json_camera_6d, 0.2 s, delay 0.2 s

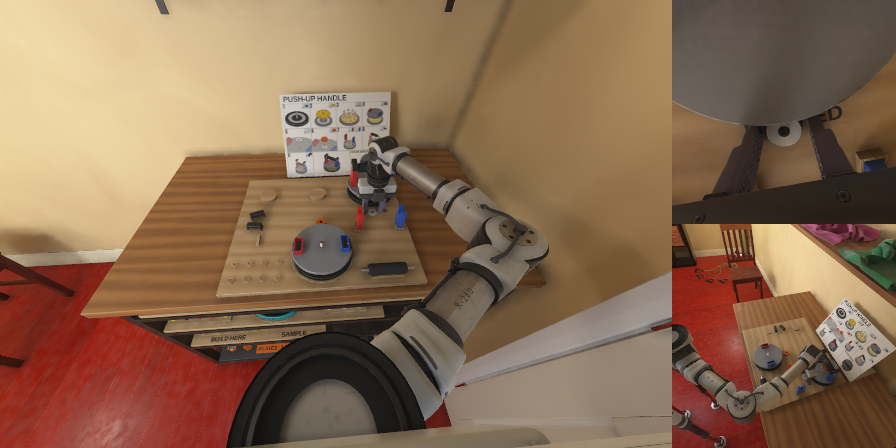R 125 -48 766, 0 66 75, 100 -5 5, 44. Base. Head -4 49. Camera 571, 0 -66 -75
{"arm": {"position": [0.125, -0.048, 0.766], "rotation": [-0.075, -0.747, 0.661, 0.997, -0.053, 0.053], "gripper": 0.044}, "base": [0.000, 0.000, 0.000], "head": [-0.071, 0.848]}

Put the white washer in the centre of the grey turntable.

{"arm": {"position": [0.125, -0.048, 0.767], "rotation": [-0.075, -0.747, 0.660, 0.997, -0.053, 0.053], "gripper": 0.004}, "base": [0.000, 0.000, 0.000], "head": [-0.070, 0.847]}
